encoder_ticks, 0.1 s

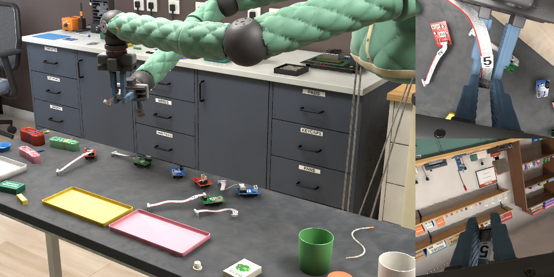R joints 72 41 -104 79 -147 -38 -140, 916 -115 1000, 36 93 0, -93 36 1, 16. L joints 75 8 -80 65 73 -91 -56, 920 -107 1027, 0 1 -100, -93 36 1, 16. Torso joints 835. Camera 942 1724 1521, -15 -93 -34, -99 16 0
2871,2519,864,2951,380,1619,458,16,2900,2144,1140,2791,2875,1016,1411,16,835

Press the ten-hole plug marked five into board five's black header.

2871,2519,864,2951,380,1618,459,0,2900,2144,1140,2791,2874,1017,1410,0,835
